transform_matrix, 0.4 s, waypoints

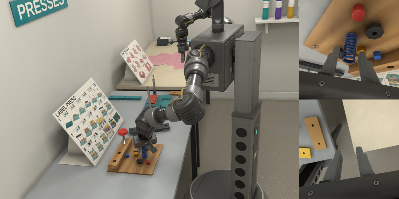R 460 -420 992, 0 0 -100, 27 -96 0, 29. L 271 501 842, 36 -34 -87, 69 72 0, 38. Base. Camera -508 1626 1759, 48 -76 -43, -86 -49 -9
right matrix: 0.962 0.275 0.001 0.460 0.275 -0.962 0.001 -0.420 0.001 -0.001 -1.000 0.992; gripper: 0.029
left matrix: -0.623 0.695 0.360 0.271 0.605 0.719 -0.342 0.501 -0.496 0.005 -0.868 0.842; gripper: 0.038
base: 0.000 0.000 0.000

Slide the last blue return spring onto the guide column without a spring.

right matrix: 0.962 0.275 0.001 0.461 0.275 -0.962 0.001 -0.420 0.001 -0.001 -1.000 0.992
left matrix: -0.625 0.694 0.358 0.271 0.598 0.720 -0.352 0.501 -0.502 -0.006 -0.865 0.842; gripper: 0.000
